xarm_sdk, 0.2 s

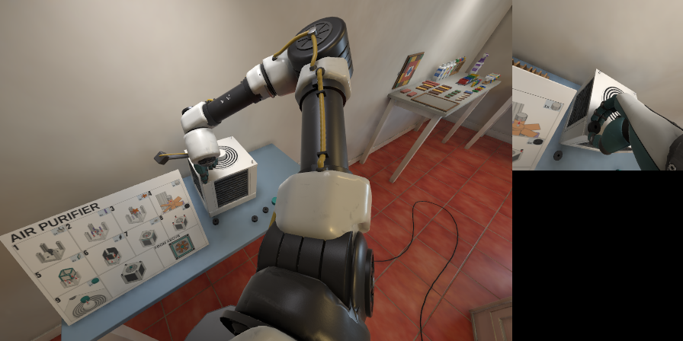R 400 -438 223, 0 0 -100, 68 -73 0, 17, tips 15 30 124, 24 63 125, 7 61 125, -10 40 63, -21 39 57. Base. Head -64 42. Camera 42 -81 703, 31 -66 -68, -90 -44 3
arm.set_servo_cartesian([399.8, -437.7, 223.3, -179.9, 0.1, 42.7])
arm.set_gripper_position(151)
arm.move_thumb(15.2, 29.9, 124.2)
arm.move_index(23.7, 62.8, 125.1)
arm.move_middle(6.5, 61.0, 125.4)
arm.move_ring(-9.6, 40.3, 63.4)
arm.move_little(-20.9, 39.1, 57.5)
base.move(0.0, 0.0, 0.0)
head.move(-63.9, 42.0)

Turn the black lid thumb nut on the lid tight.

arm.set_servo_cartesian([400.5, -438.2, 223.6, -180.0, 0.0, 42.7])
arm.set_gripper_position(15)
arm.move_thumb(16.9, 50.9, 117.2)
arm.move_index(21.8, 51.8, 122.2)
arm.move_middle(5.5, 50.1, 120.5)
arm.move_ring(-9.6, 40.3, 60.5)
arm.move_little(-20.3, 39.1, 55.8)
base.move(0.0, 0.1, 0.0)
head.move(-63.8, 42.0)
